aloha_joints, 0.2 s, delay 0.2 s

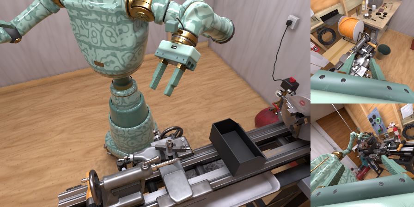R joints 54 39 -30 95 -72 91 -61, 438 -112 313, -21 98 -7, 91 17 -38, 110. L joints -33 70 64 121 109 -83 -166, 407 479 272, 77 -14 -63, -33 -93 -19, 46. Torso joints 448. Camera 764 664 625, -61 -35 -72, -45 89 -5
[-0.570, 1.220, 1.119, 2.112, 1.908, -1.446, -2.902, 0.42, 0.947, 0.676, -0.524, 1.656, -1.253, 1.581, -1.064, 1.00, 0.448]

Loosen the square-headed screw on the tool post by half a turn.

[-0.188, 1.214, 0.810, 2.026, 1.943, -1.691, -3.014, 0.42, 0.946, 0.676, -0.525, 1.655, -1.253, 1.581, -1.066, 1.00, 0.449]
